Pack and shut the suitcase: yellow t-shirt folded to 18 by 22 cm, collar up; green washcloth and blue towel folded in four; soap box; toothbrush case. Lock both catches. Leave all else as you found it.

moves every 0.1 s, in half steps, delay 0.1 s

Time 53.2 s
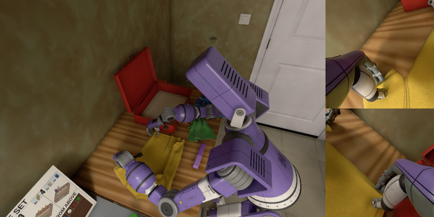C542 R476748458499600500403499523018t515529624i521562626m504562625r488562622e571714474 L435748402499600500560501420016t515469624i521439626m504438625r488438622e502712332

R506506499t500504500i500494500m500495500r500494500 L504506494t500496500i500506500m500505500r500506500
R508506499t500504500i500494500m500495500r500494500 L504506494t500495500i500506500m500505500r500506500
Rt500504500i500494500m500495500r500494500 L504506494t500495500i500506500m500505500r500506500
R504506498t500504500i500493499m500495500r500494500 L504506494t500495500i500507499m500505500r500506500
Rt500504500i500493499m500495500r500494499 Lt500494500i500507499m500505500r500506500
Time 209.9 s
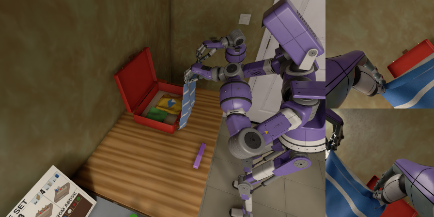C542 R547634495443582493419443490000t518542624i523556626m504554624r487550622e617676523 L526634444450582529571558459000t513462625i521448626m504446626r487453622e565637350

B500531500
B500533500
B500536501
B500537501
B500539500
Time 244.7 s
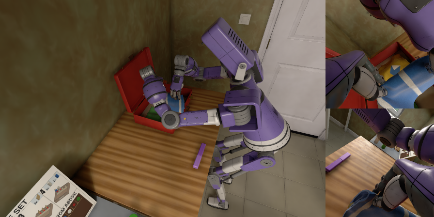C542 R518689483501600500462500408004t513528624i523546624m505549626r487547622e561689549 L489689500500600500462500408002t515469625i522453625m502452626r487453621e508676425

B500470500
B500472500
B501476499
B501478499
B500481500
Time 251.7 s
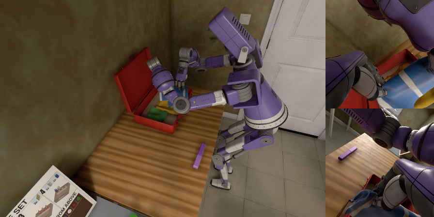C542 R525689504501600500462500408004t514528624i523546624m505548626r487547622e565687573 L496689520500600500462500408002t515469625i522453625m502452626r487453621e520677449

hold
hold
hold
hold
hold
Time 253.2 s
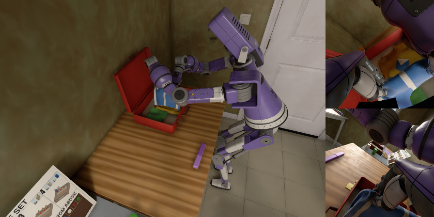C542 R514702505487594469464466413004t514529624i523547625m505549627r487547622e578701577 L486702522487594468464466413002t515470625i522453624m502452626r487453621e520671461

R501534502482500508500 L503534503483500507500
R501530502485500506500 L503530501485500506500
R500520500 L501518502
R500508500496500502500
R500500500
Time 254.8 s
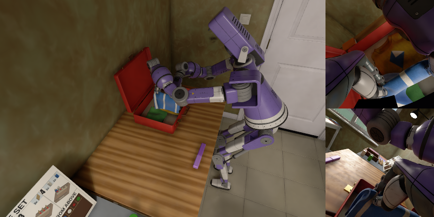C542 R513708500484591461465458416004t514530624i523547625m505550627r487547622e582707574 L484708518484591461465458416002t515470625i522454624m502452625r487453621e520673459

R486506467 L486506467
R490512476 L490512476501500502500
R495526487 L494528485
R498538496 L498538494
R502536506 L502534506
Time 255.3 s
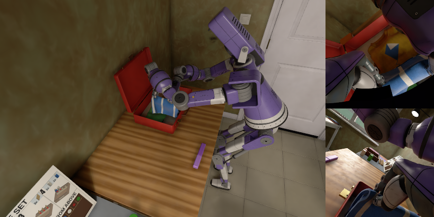C542 R510712494484591461465458416004t514530624i523547625m505550627r487547622e581709569 L481712511483591461466458416002t515470625i522454624m502452625r487453621e520676454

R506522515 L506520515
R511512526 L511512526
R514508533 L515508535
R517506541 L517506541
R519502544 L519504544
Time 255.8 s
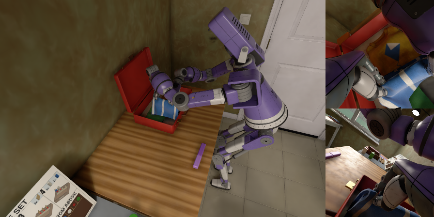C542 R513716501484590461465457416004t514530624i523547625m505550627r487547622e586711574 L484716518483591461466458416002t515470625i522454624m502452625r487453621e521677459

R519502546 L519502544
R518500542 L518500542
R511500526 L512500528
R504500509
R500502500502500499500
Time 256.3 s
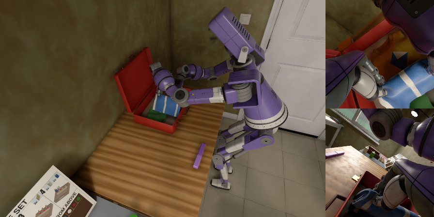C542 R516717509484590461465457416004t514530624i523547625m505550627r487547622e591711579 L487717526483590461466457416002t515470625i522454624m502452625r487453621e522677466

hold
hold
hold
hold
R504504509 L504504509
R509510520 L509510520
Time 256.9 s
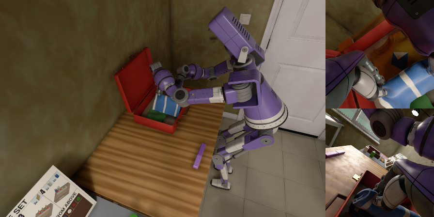C542 R517717510484591462465458416004t514530624i523547625m505550627r487547622e591711579 L488717527483591461466458416002t515470625i522454624m502452625r487453621e522677466

R512514529 L512516529
R513516531 L514516533
R515518535 L515518535
R516520537 L516520537499502498500
R517524541 L517524541
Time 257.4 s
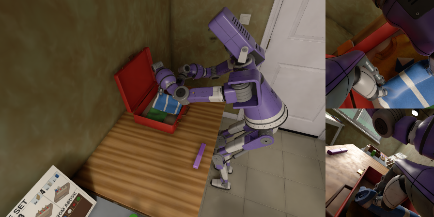C542 R520721518484591461465458416004t514530624i523547625m505550627r487547622e598712583 L491722535484591461465458416002t515470625i522454624m502452625r487453621e524678473

R515524541502498499500 L518524542502500499500
R515526541 L517524541504500498500
R515524539503500497500 L516524539506500498500
R515524535505500496500 L515524535
R513520531 L513522531504500500500
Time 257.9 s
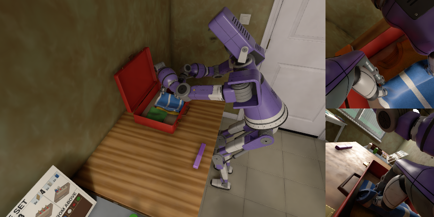C542 R524728528485592463465461415004t514530624i523547625m505550627r487547622e604712588 L495728545485592463464460416002t515470625i522453624m502452625r487453621e528679481

R511518526504500498500 L512518528504500500500e504496516
R509516522 L509516522504500498500e503494512
R505510513 L505508513
hold
hold
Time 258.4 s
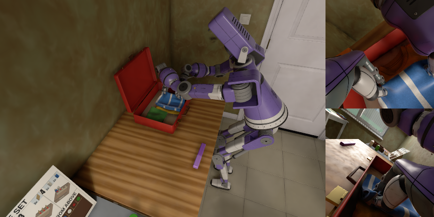C542 R526731532486593465465462414004t514530624i523547625m505550627r487547622e607712589 L497731549486593465464462415002t515470625i522453624m502452626r487453621e529679484

R500500500502500499500
hold
hold
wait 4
R503504501 L501504502502500499500
R503508501502500499500 L501508502504500498500e497498497
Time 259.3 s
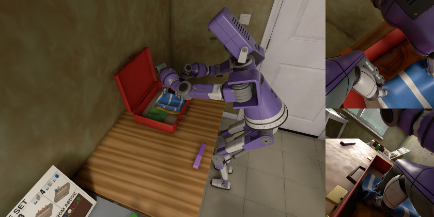C542 R526731533486593465465463414004t514529624i523547625m505550627r487547622e607711590 L497731549486593465464463414002t515470625i522453624m502452626r487453621e529679484

R503510501 L501510502e496496495
R501510502504500500500 L499508503504500500500e494496496
R501512502 L500508504
R501510502504500498500 L500506504504500498500
L501506502
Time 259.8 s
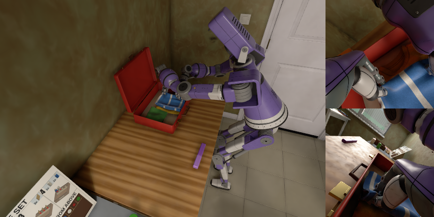C542 R526734533487594468464465413004t514529624i523547625m505550627r487547622e608711589 L497734550487594468464465413002t515470625i522453624m502452626r487453621e529679483

hold
hold
R501498502t503524492i496488494m500491495 L501498502i497512494m502507496
R502496504t503515496i497497498m499500497r499508501 L502498504t501482494i499502498m501499498r499492501
R502496506t502500499i498514501m499513499r499521502 L502496506t500500498i500486501m500484500r499479502
R502496506t501490500i499522501m500522499r500521500 L502496504t499511499i499475501m500479500r500478501
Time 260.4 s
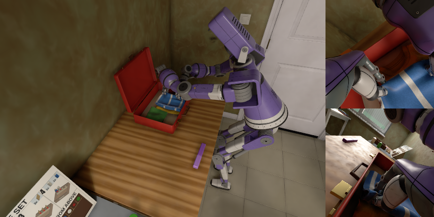C542 R526733534487594468464466413008t513531624i522552626m504554626r487556623e608711590 L498733551487594468464466413005t516467624i523448625m503447625r487444622e529679484

R502496504t502487500i499521500r501519499 L502494504t499515500i499480500m501482500r501485499e496490500
R502496504t501489501i499517499m500514499 L502496504i498484500m502486500r501492499e495488498
R502496504t500496500i499508499m500506499 L502496504t500505501i499494500m501493500r500494499e498492501
R502494504i500502500m500502500 L502496504t500501500
R502496504t500501500 L502496506t500499500
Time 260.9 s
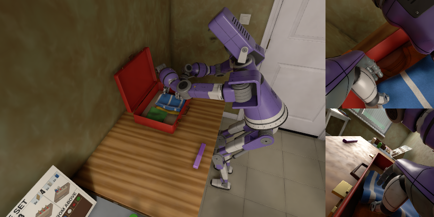C542 R527732535487594468464466413041t515518624i521575625m504575625r488574622e608711591 L498732552487594468464466413041t515482624i521425626m504425625r487426621e529677484

R502496504 L502496504
hold
R501496502 L501494502
R502478504504502498500 L502478506504496500500
R502454506507506497500 L504456509508494499500
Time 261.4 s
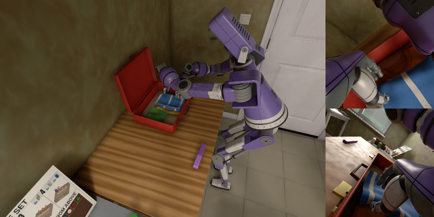C542 R527730536487594469464467413040t515519624i521574625m504574625r488574622e608710592 L499730553487594469464467413040t515481624i521425626m504425625r487425621e528676484

R503442507508506494500 L504444509510494498500
R506446508508506494500 L503448507510494498500
R505456513508510494500 L503452501510490498500
R504464516507516495500 L502456495512488497500
R502468521505522496500 L505458485512484497500
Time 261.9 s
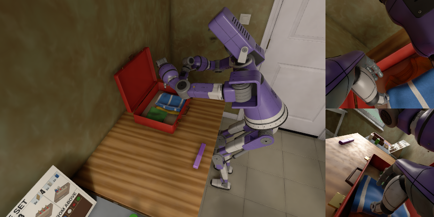C542 R528718539489597477455475415040t515519624i521574625m504574625r488575622e606704596 L499717554491597478471476407040t515481624i521425626m504425625r487425621e525674478

R503470527505526496500 L506460478510482498500
R503470538506530493500 L507458466512478497500
R503470542506530493500 L510458457512478497500
R499472548507532495500 L513460444512478497500
R497474555508532494500 L517460437514476496500
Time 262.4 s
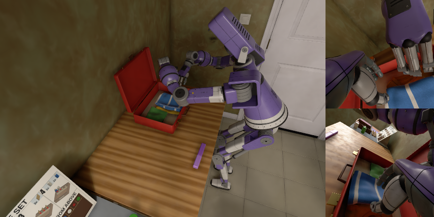C542 R529710549489598485433482428040t515519624i521574625m504574625r488575622e609699602 L502706545495599487489486402040t515481624i521425626m504425625r487425621e521676462

R496478558508534492500 L518464429514474496500
R495482561508536492500 L517468423514474496500
R493488560508536494500 L518478421514476496500
R490492559507536495500 L518484421513474495500
R487496557505536496500 L519488422507474497500
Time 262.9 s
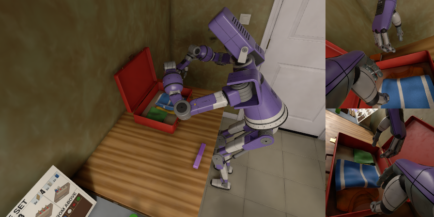C542 R527706566492600495411490455040t515519624i521574625m504574625r488575622e613693606 L508699524499600500514500401040t515481624i521425626m504425625r487425621e522681437

R486500554502536499500 L518492425504474498500
R483504553502534499500 L517494423499474498500
R481506552500534500500 L517494423499474498500
R476506551500534500500 L517494423499476498500
R476508547500532500500 L516496424499478498500
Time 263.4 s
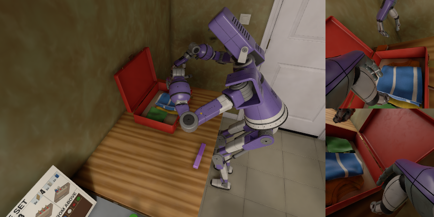C542 R523707578491600498402491481040t515519624i521574625m504574625r488575622e614693607 L512697507499600501534501406040t515481624i521425626m504425625r487425621e529681417

R476510545502528499500 L516498424499478498500
R475512543503526501500 L515498428499480498500
R474512541501526502500 L516498430497480499500
R474514537500526500500 L515498433498482501500
R474514537500524500500 L513500434500482500500
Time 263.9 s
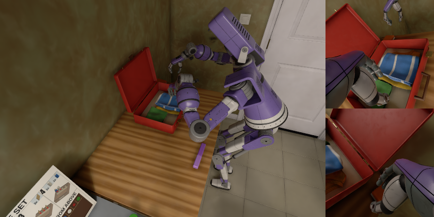C542 R516710589491600500401491505040t515519624i521574625m504574625r488575622e611694605 L516696488499600500551500414040t515481624i521425626m504425625r487425621e539676398

R475514534502522499500 L512500436500484500500
R475514534503520501500 L513500438499484498500
R478516529501518502500 L512500445499486498500
R486512519500512500500 L507500466
hold
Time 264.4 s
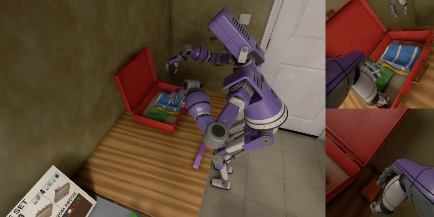C542 R510713597491600501403491521040t515519624i521574625m504574625r488575622e607695603 L519696474500600500561500421040t515481624i521425626m504425625r487425621e553664384

L499500498500500500500
hold
L500500500
R498500501t500497500i500503500m500503500r500503500
R489502505500504500500t500492500i500509500m500509500r500509500
R477504508500506500500t500486500i500514500m500514500r500513500
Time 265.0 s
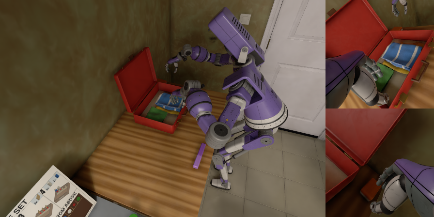C542 R510713597491600502403491522043t515518624i521576625m504576625r488576622e606695603 L519696474500600500561500421040t515481624i521425626m504425625r487425621e553664384

R472508510500508500500t500483500i500517500m500516500r500516500
R470510511499508498500t500482500i500517500m500517500r500517500
R469512513499510498500t500483499i500516499m500517500r500518499
R466512512500512500500t500488499i500511499m500513500
R466518512502512499500i500506499r500507499
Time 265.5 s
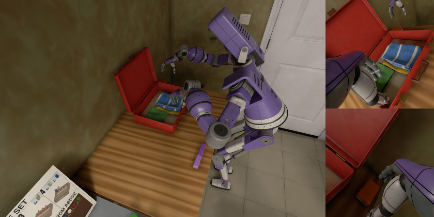C542 R502716600493600502405493530096t515490624i522604625m504604626r487604622e599695600 L519696474500600500561500421040t515481624i521425626m504425625r487425621e553664384

R466520512502512499500
R466524512499514498500r500501500
R468524511499514498500
R470528511499514498500
R471528508500512500500
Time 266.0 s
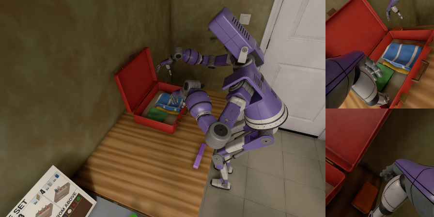C542 R494722603495600502409494540096t515488623i522606624m504606626r487607621e591696595 L519696474500600500561500421040t515481624i521425626m504425625r487425621e553664384

R475530508500508500500
R479530507
R483534505
R484534504
R488532503
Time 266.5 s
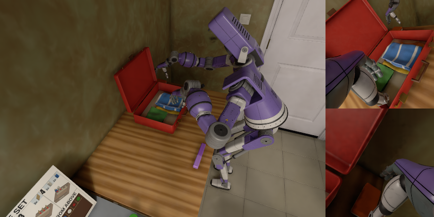C542 R488730605495600502411495544096t515488623i522606624m504606626r487607621e586696591 L519696474500600500561500421040t515481624i521425626m504425625r487425621e553664384

R491530504
R493528503
R494526502
R496516500
hold
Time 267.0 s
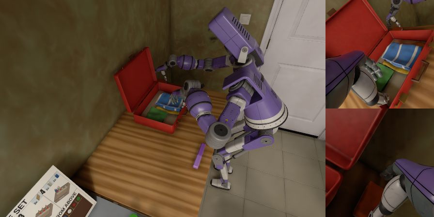C542 R486737605495600502411495544096t515488623i522606624m504606626r487607621e585698588 L519696474500600500561500421040t515481624i521425626m504425625r487425621e553664384

hold
hold
R501500502
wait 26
R500504500
R500508500
R502512499
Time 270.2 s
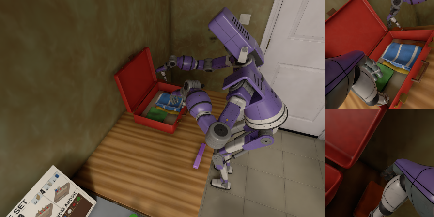C542 R486738606495600502411495544096t515488623i522606624m504606626r487607621e585698588 L519696474500600500561500421040t515481624i521425626m504425625r487425621e553664384

R502512499
R500512500
R500512500
R500512500
R500512500
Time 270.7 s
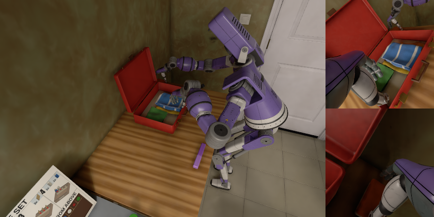C542 R486741605495600502411495544096t515488623i522606624m504606626r487607621e585699588 L519696474500600500561500421040t515481624i521425626m504425625r487425621e553664384

R500512500
R502512499
R502512499
R502514499
R499514498
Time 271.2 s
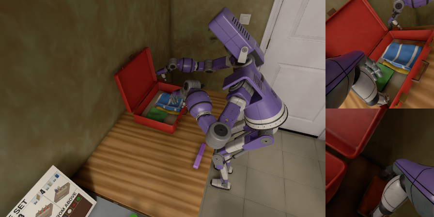C542 R487744605495600502411495544096t515488623i522606624m504606626r487607621e586700587 L519696474500600500561500421040t515481624i521425626m504425625r487425621e553664384

R499512498
R500508500
hold
hold
hold
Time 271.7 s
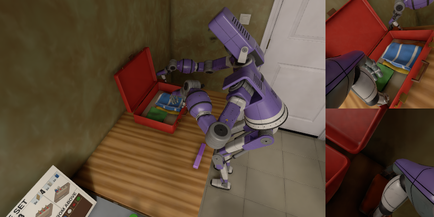C542 R487746605495600502411495544096t515488623i522606624m504606626r487607621e586700587 L519696474500600500561500421040t515481624i521425626m504425625r487425621e553664384

Rt500504501i499492501m500495499r500495500
Ri499486501m500490499r500489500
Rt500504501i500490501m500489500r500487500
Ri500502501m500487501r500487500
Rm500492500r500499500
Rt499512503i500492501m501500500r500499500
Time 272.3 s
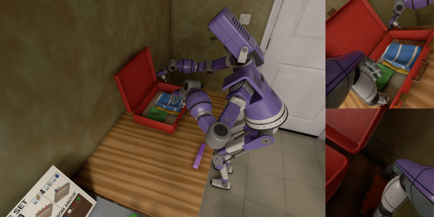C542 R486746605495600502411495544096t516488623i521602626m504594626r487594621e586700587 L519696474500600500561500421040t515481624i521425626m504425625r487425621e553664384

Rt499521504i500482501m501500500r500499500
Rt499528504i500481500m500497500r500497501
Ri499486500m500494500r501496501
hold
Rt500523503i499485501m500493500
hold
